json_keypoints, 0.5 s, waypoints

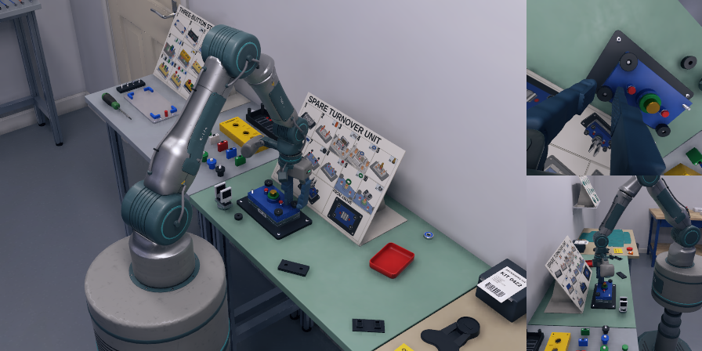R 519 12 931, -1 0 -100, -12 99 0, 29. Base. Camera -745 -1081 2218, 59 56 -58, 68 -74 -2
{"arm": {"points": [520.2, 12.2, 1051.1, 522.1, -12.8, 931.2, 516.3, 36.2, 931.0]}, "base": [0.0, 0.0, 0.000]}

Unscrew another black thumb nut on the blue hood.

{"arm": {"points": [530.8, 8.0, 1045.1, 513.2, -10.8, 925.3, 546.9, 25.3, 924.9]}, "base": [0.0, -0.1, 0.000]}
